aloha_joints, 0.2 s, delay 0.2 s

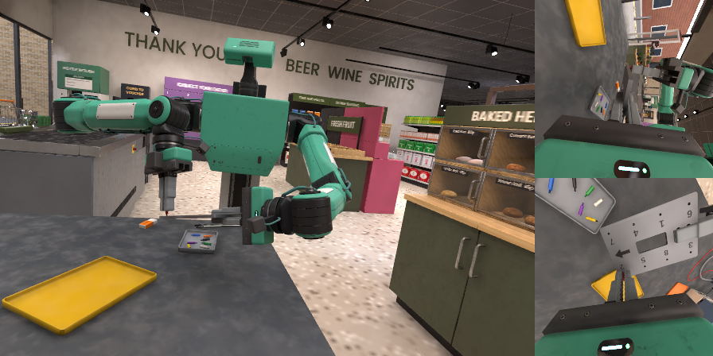R joints 85 36 -81 99 -107 81 -79, 663 -129 135, 32 12 -94, 57 77 30, 4. L joints 63 7 -41 44 -64 98 -8, 692 -12 132, -46 -85 -25, -31 -11 94, 6. Torso joints 565. Camera 1326 50 343, -98 5 -18, 3 99 11
[1.108, 0.128, -0.722, 0.763, -1.123, 1.715, -0.147, 0.05, 1.476, 0.634, -1.420, 1.735, -1.873, 1.411, -1.373, 0.04, 0.565]

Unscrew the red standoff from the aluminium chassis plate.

[1.108, 0.128, -0.725, 0.759, -1.116, 1.717, -0.151, 0.00, 1.561, 0.639, -1.536, 1.736, -1.824, 1.344, -2.310, 0.00, 0.566]
